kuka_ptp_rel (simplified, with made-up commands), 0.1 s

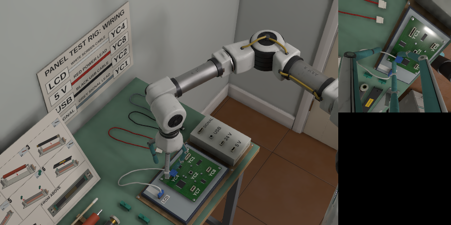R joints 88 29 -95 86 -92 84 66, 542 -50 67, -1 0 -100, -99 16 0, 46, tips 0 -51 199, 16 8 202, -17 8 202. Torso joints 383. Base. Camera 142 731 1437, 29 -56 -78, -89 -46 0

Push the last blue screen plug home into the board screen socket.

PTP_REL {A1 -0.25, A2 -0.14, A3 -0.08, A4 -0.25, A5 -0.18, A6 -0.22, A7 -0.07}
GRIP(30.9)
